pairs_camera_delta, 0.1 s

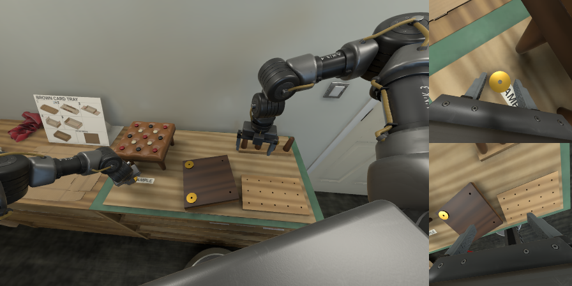R 153 26 589, 0 66 75, 98 17 -14, 110. L -438 185 786, -27 35 90, 77 -48 42, 58. Base. Head -16 49. Camera 745, 0 -66 -75

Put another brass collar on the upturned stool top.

R: position x=+0 y=+0 z=+0 | L: position x=+0 y=+2 z=+2 rotation rx=+0.2 ry=+0.0 rz=+0.0 | base forward=+0 left=+0 turn_left=+0.0
